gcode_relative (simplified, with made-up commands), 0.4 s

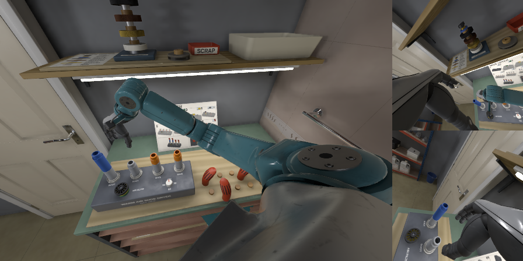R 536 -80 336, -2 9 -100, 93 37 2, 66, tips 15 6 124, 21 87 126, 4 87 125. L 402 -79 731, 0 0 -100, -100 0 0, 96, tips 15 12 123, 21 -106 124, 4 -106 125. Base. Camera 90 -57 678, 57 -51 -64, -67 -74 0

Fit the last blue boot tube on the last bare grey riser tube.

T1 G91 G1 X-69.9 Y-82.1 Z-30.3 A5.0 B1.2 C-6.8 S65.7
